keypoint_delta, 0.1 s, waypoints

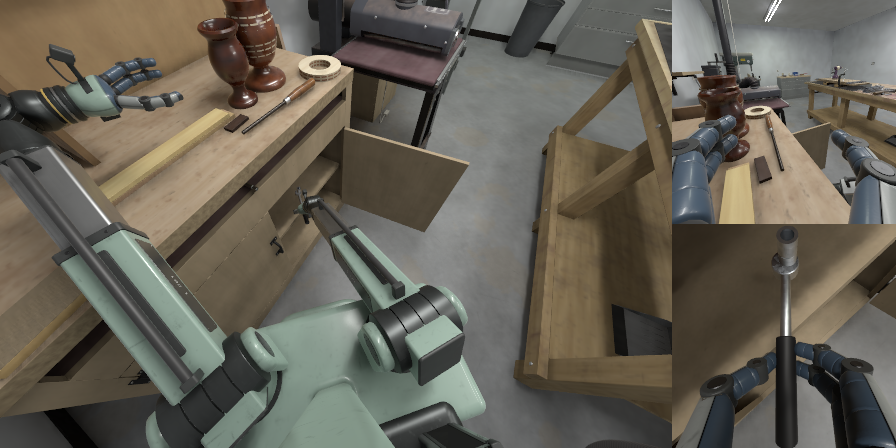R -162 922 657, -30 84 45, 92 14 36, 14, tips 0 -14 145, 12 18 145, -12 15 146. L -368 245 507, 76 7 65, 64 9 -76, 105, tips 0 62 146, 12 -60 147, -12 -60 147. Camera 967, 0 85 53, 100 0 0

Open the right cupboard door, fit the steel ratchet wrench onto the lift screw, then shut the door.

R548469467490471532465472521t500527485i500482493m500473487 L501500499486498516512501485t500493500i500514500m500514500
